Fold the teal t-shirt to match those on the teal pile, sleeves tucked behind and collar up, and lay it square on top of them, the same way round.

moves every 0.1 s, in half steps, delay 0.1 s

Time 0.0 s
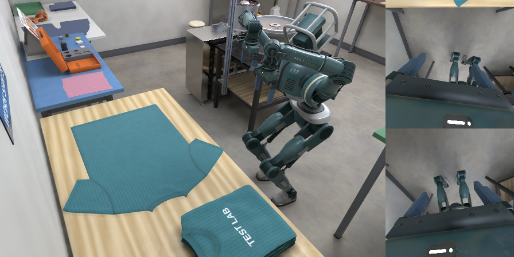C538 R580674612500600500473499596110e585631685 L584667526501600500472500596110e656630514

hold
R500496500 L500496500
R500488500e500488500 L500488500e500488500
R500478500e500476500 L500478500e500476500
R500468500e500466500 L500468500e500466498
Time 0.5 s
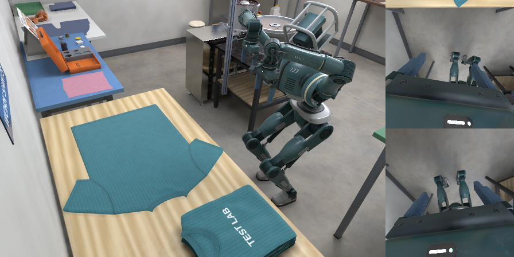C538 R580672612500600500473499596110e585630685 L583665526501600500472500596110e655629514

R500460500e500460500 L500458500e500460500
R500450500e500456498 L500450500e500456502
R500448500e502456499 L500448500e499454504
R500454500e500458500 L500454500e500458502
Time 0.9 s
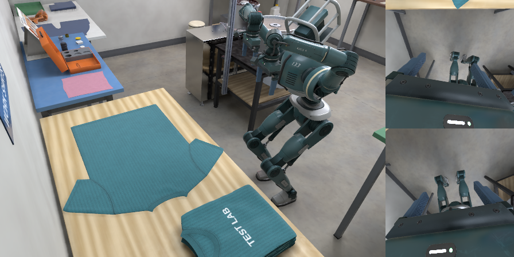C538 R580662612500600501473499596110e585621685 L583655526501600500472500596110e655621514

R500458500e500458500 L500458500e500458500
R500460500e500458500 L500460500e500458500
R500458500e500458500 L500458500e500458500
R500456500e500458500 L500458500e500458500
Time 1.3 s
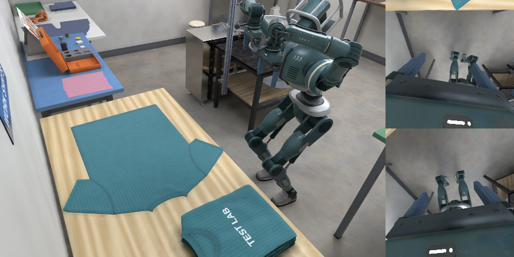C538 R580653612500600501473499596110e585612685 L584646526501600500472500596110e655612515

R500460500e500458500 L500460500e500460500
R500460500e500460500 L500460500e500460500
R500462500e500462500 L500462500e500460500
R500460500e500460500 L500460500e500460500
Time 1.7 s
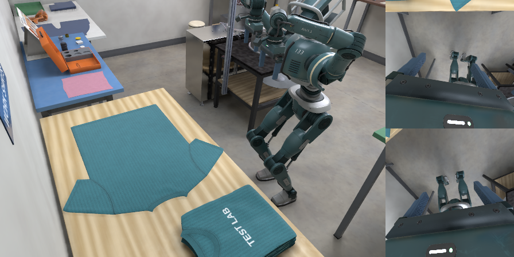C538 R580644612500600501473499596110e585603685 L584637526501600500472500596110e655603515

R500462500e500460500 L500462500e500460500
R500460500e500460500 L500460500e500460498
R500460500e500460500 L500460500e500460500
R500460500e500460500 L500460500e500460500
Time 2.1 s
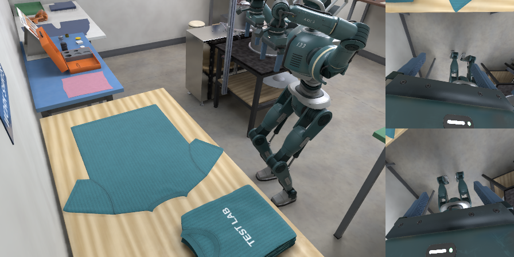C538 R580635612500600501473499596110e585595685 L584628526501600500472500596110e655594515

R500460500e500460500 L500460500e500460500
R500462500e500460500 L500462500e500460500
R500464500e498460501 L500464500e500460498
R500474500e498464501 L500474500e501464494
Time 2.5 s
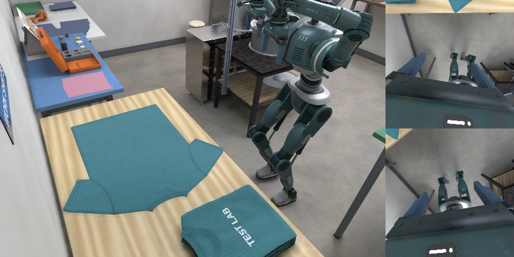C538 R580627612500600501473499596110e585586685 L584620526501600500472500596110e655585515

R500484500e498476501 L500484500e501478496
hold
hold
hold
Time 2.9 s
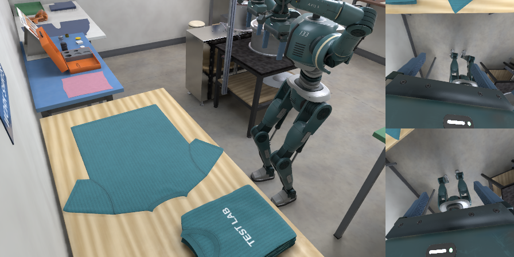C538 R580624612500600501473499596110e584581685 L584617526501600500472500596110e656580514

B505498503
B514493509
B526486516
B537481522
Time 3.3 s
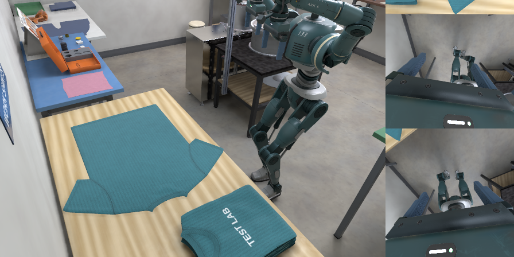C538 R577623611499600501471499596110e581581685 L582617525500600500471500596110e654580514

B546477528
B552474532
B555472534
B556472535
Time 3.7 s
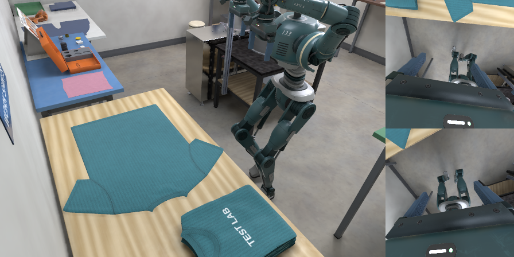C538 R556624607499600500463499593110e556581682 L568617522501600500462500593110e643580517

B554473534
B549475530
B543478526
B534483521
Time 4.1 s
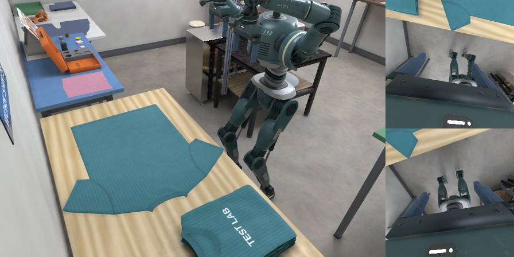C538 R532624600500600500454499589110e525581674 L553617517501600500454500589110e628580520

B523489515
B511495507
hold
hold
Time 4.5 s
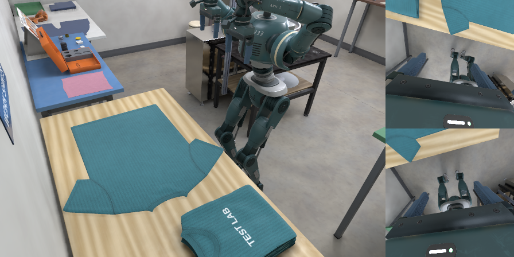C538 R524624597500600500451499587110e511581670 L547617514501600500450500587110e621580520

hold
hold
hold
hold
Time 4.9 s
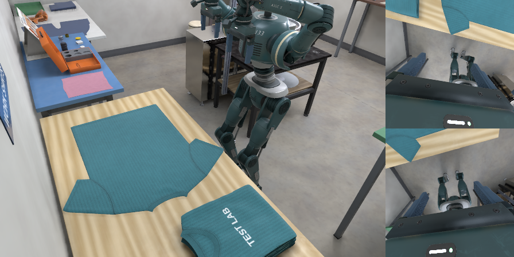C538 R525624597499600500451499587110e512581670 L548617515501600500450500587110e621580520

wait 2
L503502495500498500500
L509506486500494502500
L520512474498490501500
L530520462497486503500
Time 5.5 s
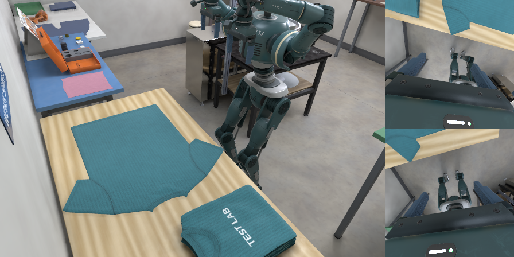C538 R524624597499600500451499587110e511581670 L549618513500600500449500586110e622581519

L540528452499482504500
L547536447499478506500e553524484
L552548444499476506500e561530486
L556560445501474506500e564542480
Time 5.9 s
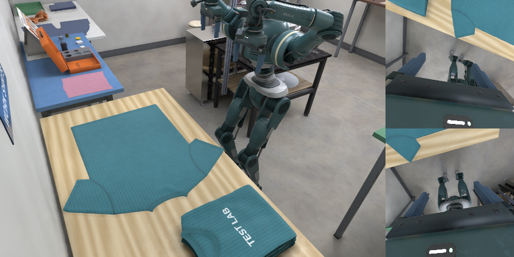C538 R524624597500600500451499587110e511581670 L557624503497600498438500578110e631585516

L559574450503474507500e567554477
L557588460504476507500e567566477
L547598474508478508500e562576480
L536608488510482509500e556586480
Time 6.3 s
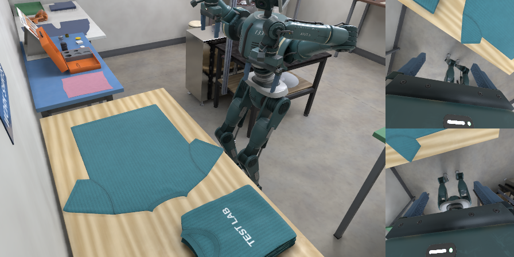C538 R525624597499600500451499587110e511581670 L570639493492600499424495565110e646597511

L528616494506486508500e546598480
L519626496503490507500e541604485
L506628501499496506500e526606488
L489626510495502505500e509612488
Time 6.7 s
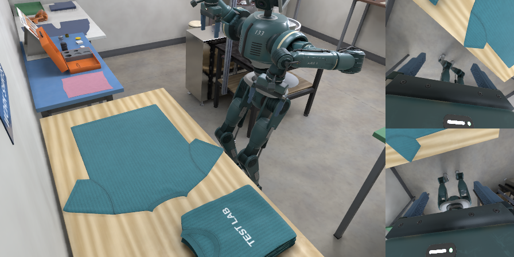C538 R525624597500600500451499587110e511581670 L576665491486599503418486555110e657618507

L476622513491508504500e494614488
L466610513485512505500
L451598517480516506500e470600497
L442584528478518505500e459594501
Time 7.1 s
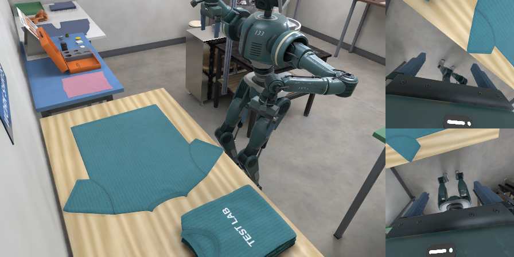C538 R524624597499600500451499587110e511581670 L572691493482598497421487561110e656642505

L430566535477520509500e452582503
L424552544479522511500e450572505
L423536550478522513500e450558505
L425522550480522514500e449550507
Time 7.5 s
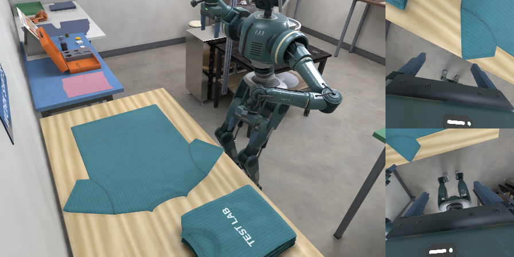C538 R524624597499600500451499587110e511581670 L558707501475596485432494573110e646661506

L431512550482520514500e453544509
L440504547485518513500e457534508
L447498543487516511500e462526505
L459496536491512510500e470518505
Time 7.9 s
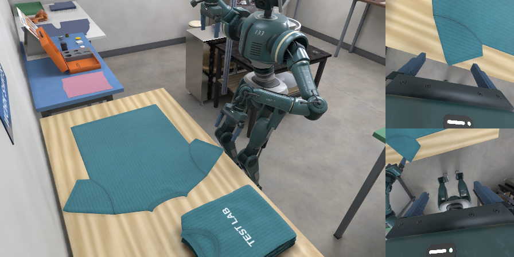C538 R524624597499600500451499587110e511581670 L543710512463590477445498583110e635670507

L474498525494508507500e483512504
L485498513497504505500
hold
hold
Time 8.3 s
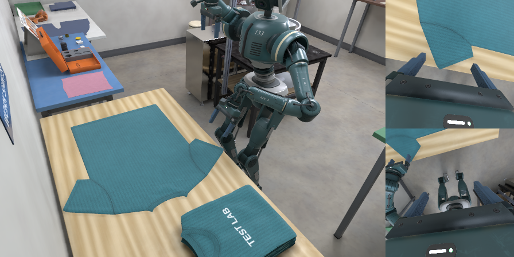C538 R525624597499600500451499587110e511581670 L536710517457587475451500587110e630673508

hold
hold
R481520502500500502500 L500502500
R460540505497500503495 L500506500500500500495
R449552507497500505500 L498510500
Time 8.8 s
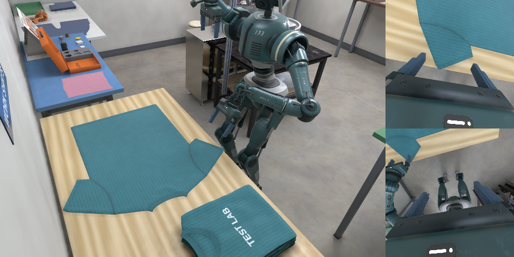C538 R523625597499600500451499587110e511582670 L536710517456587476451500587110e630673508

R445556508497500505494 L496510499500500500491
R443562507496500507500e478526522 L499510498
R437568508496500507496e478528522 L499510498500500500496
R432572509496500507500e477534521 L496510499
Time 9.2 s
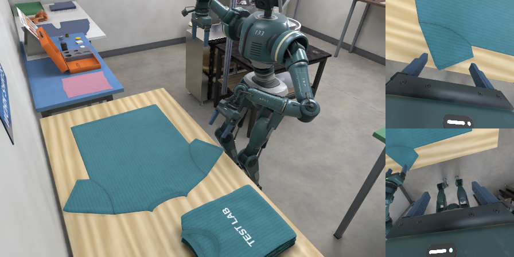C538 R511638599495600498451499587102e505588675 L535712517456587476451500587101e630674509

R430576508494500509495e477538521 L496512499500500500496
R430576508494500509500e477538519 L496514499
R430580508496502509496e477540517 L498514500500500500495
R430582508495502511500e480538514 L496514499
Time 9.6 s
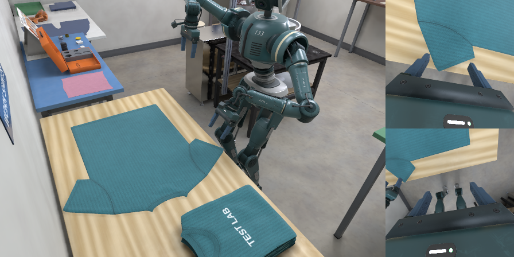C538 R497654601489599494451500587093e500596679 L535714517456587476451500587093e630675509

R428586508493500511495e480542514 L497516497500500500495
R431584506493500511500e481542512 L497516497
R433584507493500511495e484542508 L499516498500500500496
R437584506493500511500 L497514497
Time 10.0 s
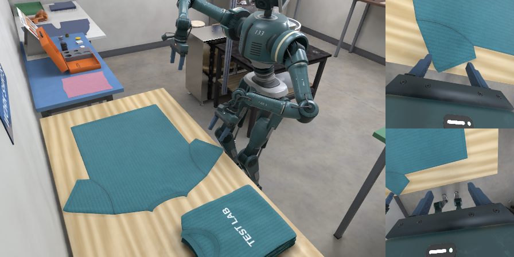C538 R482672603482598490451500587084e496605682 L534718516456587476451500587083e630676510

R439584504493500511495 L496514499500500500495
R443580505493500511500 L496514499
R448576504493500511495 L496516499500500500495
R452576503493502511500 L497516497
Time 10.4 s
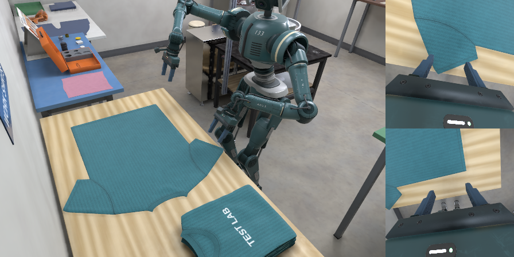C538 R469690604475596486451500587074e493614682 L533721516456587476451500587074e630677511

R456572502493502511496 L497514497500500500496
R461568501495500511500e493532486 L497514497
R463564500495500511496e494530488 L498514500500500500496
R469558499494500509500e494534488 L498514500
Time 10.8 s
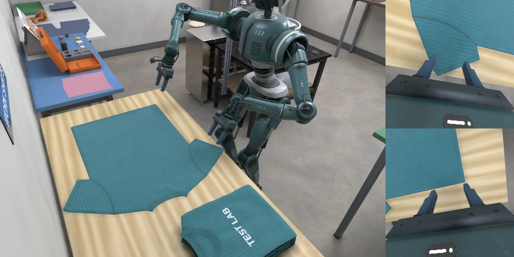C538 R459707605468593482451500587065e491623681 L533724515456587476451500587065e629679512

R475556500494500509496 L498514500500500500496
R477552501494500509500e497542497 L496512499
R480548499496500507500e498548501 L497510497500500500497
R484544500496500507500 L497510497
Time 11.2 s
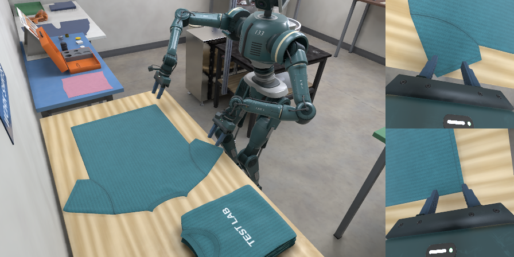C538 R453719604462590478451500587057e490631679 L532727515457587476451500587057e629680512

R486538499496500507495 L498508500
R490534500497500505500 L500508500
R492528500497500505500 L498506500
R496516499 L498504500
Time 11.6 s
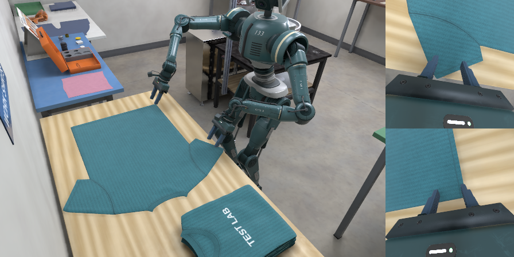C538 R450728604458587476451500587052e489638678 L532729515456587476451500587054e629680513

R498504500 L500502500500500500497
L500500500500500500497
hold
hold
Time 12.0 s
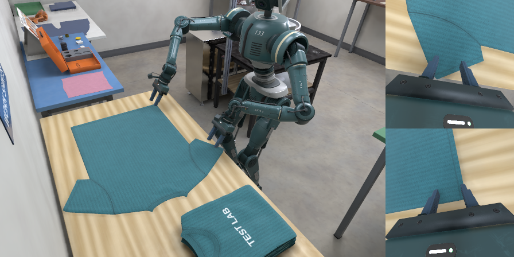C538 R449730604456586475450500587052e490640678 L531730515457587476451500587051e628681513

hold
R500512500 L500512498
R498524500 L503522497
R498528500 L503528497
R498524500 L501526496
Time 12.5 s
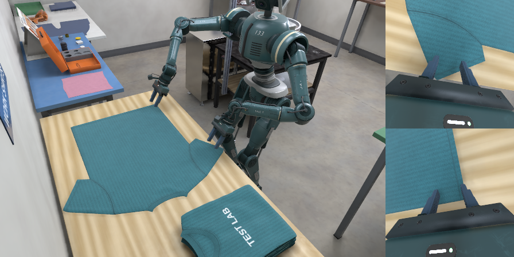C538 R449732604456587475451500587052e490641677 L532732515457587476451500587051e629681513

R498522500 L500524498
R496520499 L502520499
R498518500 L502516499
R498514500 L500514498
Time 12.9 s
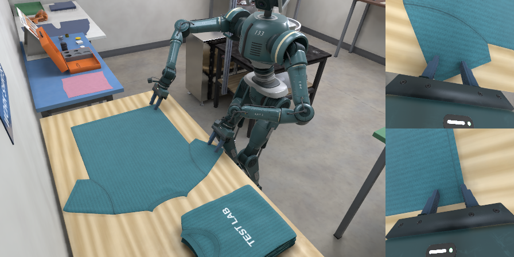C538 R449737604456587475450500587052e490644675 L532737514457587476451500587051e629683514

R498508500 L500510500
R500508500 L500506500
L500504500
hold
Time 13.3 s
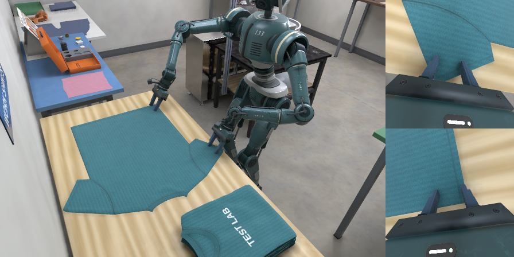C538 R448738604456586475450500587052e490645675 L532739514456587475451500587051e629683515

hold
R502508499500500498494 L500504500500500500494
R503508497500500498490 L500504500500500500490
R503506495500500498490
R503506495500502500490 L500504500500500498492
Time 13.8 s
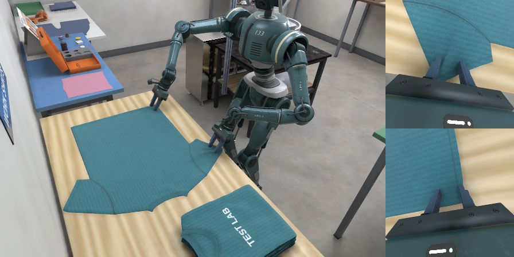C538 R449738603456586475450500587041e490645674 L532739514456586475451500587041e629683515

R505506495
R505506495500500498495 L500504500500500498494
R505506495
R505506495500500498493 L500504500502500500494
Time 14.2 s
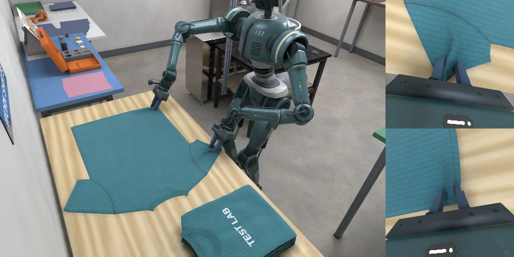C538 R449738602456586475451500587028e490646673 L532739514457587475451501587027e629683515

R505506495
R505506495500500500494 L502504500500500500493
R506506493
R505506495500500498492 L502504500500500498492
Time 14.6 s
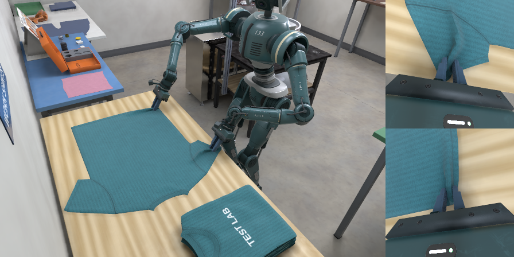C538 R450738601456586475451500587016e490646673 L532739514456586475451500587015e629683515

R506506493500500498492 L502504500500500498492
R506506491
L500504500500500498495
hold
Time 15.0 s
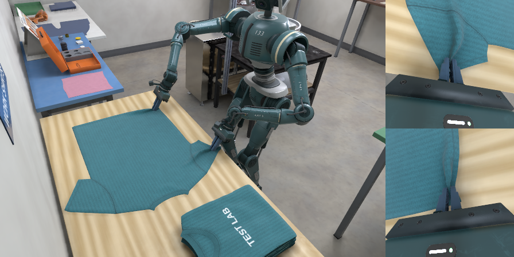C538 R451738599456586475451500587007e490646671 L532739514456586475451500587005e629683515

hold
hold
hold
hold
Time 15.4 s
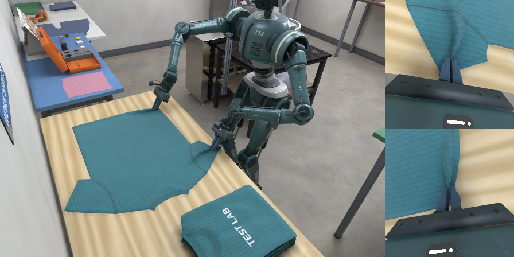C538 R451738599456586475451500587007e490646671 L532739514456587475451500587003e629683515

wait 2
R504504501 L504502501
R508502502502498499500 L506500501502500499500
R509500504503498497500 L508498502
R509498506 L509496504503500497500
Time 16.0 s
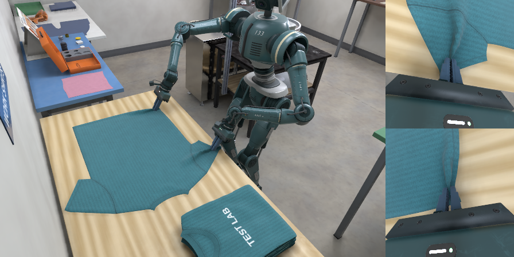C538 R452738600457587476451499587006e490646671 L533739514457587476451500587003e629683515

R511496507501502496500 L511494507501500496500
R513494507501500496495 L511492507501500496500
R515492508503500497500 L515494508503500497500
R516494510503500497500 L517494508503500497500
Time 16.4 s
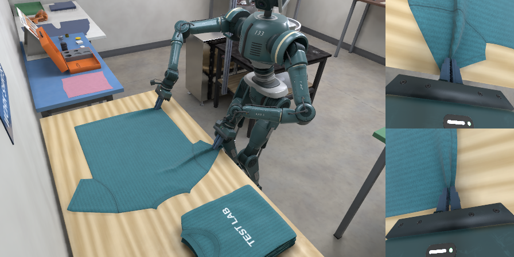C538 R454737601459588477451500587004e490645673 L535738515459588477451500587003e630682514

R520494513503500497500 L520494511501500496500
R523494514503500497500 L522492511501500496500
R523494514503500495500 L523492514503500497500
R527494515 L527494515503500495500
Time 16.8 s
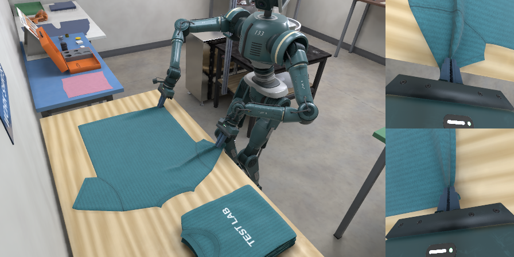C538 R459736604461590479451500587003e490643675 L539736518461590478451500587003e633681514

R531496518503500497500 L529496517503500495500
R532496520503500495500 L531496518503500495500
R534496520503500495500 L535496518e520482492
R538498521503500495500 L536496521503500497500
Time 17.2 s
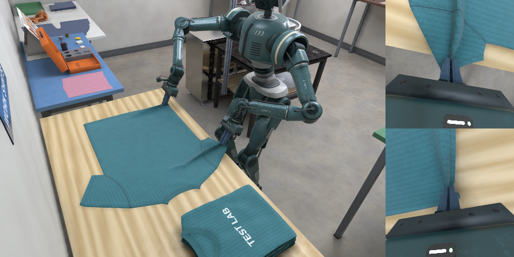C538 R465735608464591480451500587003e490641679 L546735521465591480451500587003e637679513

R540498522 L538498521503500495500
R540498524501500496500 L540498522503500495500
R542498524503500495500e501488515 L540498524503502495500
R544498525503500495500 L542498524
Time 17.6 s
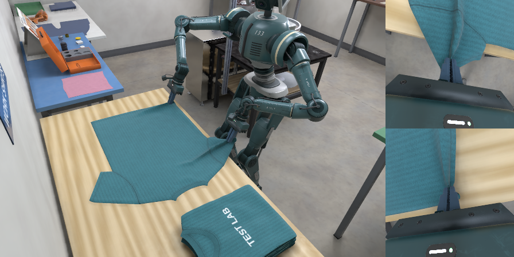C538 R474734613467593481451500587003e490640684 L554734526468593482451500587003e642675512

R542500522503500497500 L542500524503500497500
R542500524503500497500 L540500522503500495500
R542500524503500497500 L538500521
R540500522501500496500 L538502521501500496500
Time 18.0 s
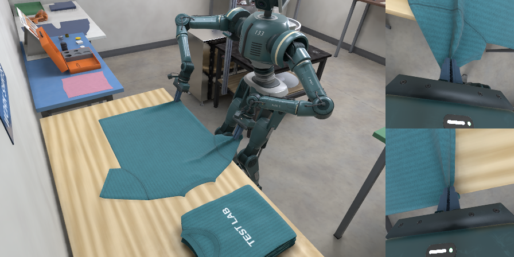C538 R483734618470594483451500587003e490639687 L563734531470594484451500587003e647671511

R536502521503500497500 L536502521501500496500
R534502520503500497500 L532502520
R533502518 L531502518503500497500
R527502517500500498500 L525500514
